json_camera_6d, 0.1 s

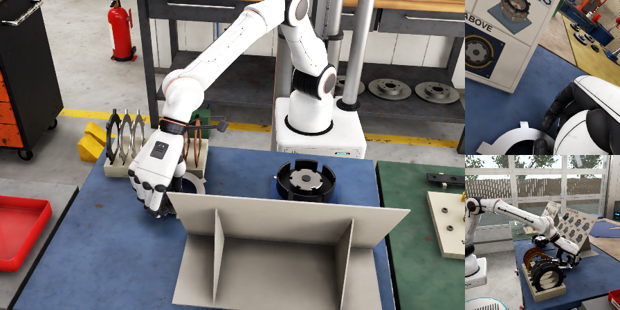R -160 134 1214, -2 80 59, -43 53 -73, 3, tips 25 48 154, 26 83 157, 9 62 99, -14 58 88, -31 56 80. Base. Camera 850, 1 -79 -61
{"arm": {"position": [-0.160, 0.134, 1.214], "rotation": [0.903, 0.271, -0.333, -0.429, 0.529, -0.732], "gripper": 0.003, "thumb": [0.025, 0.048, 0.154], "index": [0.026, 0.083, 0.157], "middle": [0.009, 0.062, 0.099], "ring": [-0.014, 0.058, 0.088], "little": [-0.031, 0.056, 0.080]}, "base": [0.000, 0.000, 0.000]}

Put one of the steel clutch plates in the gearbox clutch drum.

{"arm": {"position": [-0.160, 0.127, 1.209], "rotation": [0.903, 0.271, -0.334, -0.430, 0.529, -0.732], "gripper": 0.000, "thumb": [0.025, 0.053, 0.152], "index": [0.027, 0.076, 0.154], "middle": [0.009, 0.062, 0.097], "ring": [-0.014, 0.058, 0.087], "little": [-0.030, 0.057, 0.078]}, "base": [0.000, 0.000, 0.000]}
